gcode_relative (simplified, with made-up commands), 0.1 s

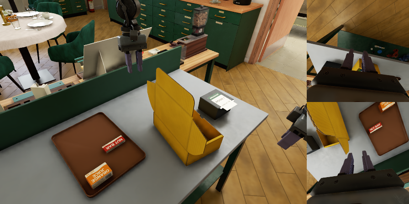R 480 -69 275, 5 21 -98, 99 -12 3, 28. L 185 395 166, 5 -17 -98, 96 26 0, 28. Base. Camera 735 526 628, -38 -68 -63, -87 49 0

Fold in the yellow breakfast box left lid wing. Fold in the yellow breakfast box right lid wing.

T1 G91 G1 X-6.0 Y-3.2 Z-6.7 A-1.2 B0.5 C0.9 S28.5
T2 G91 G1 X22.5 Y-5.8 Z3.3 A-2.3 B-0.6 C-1.2 S27.6
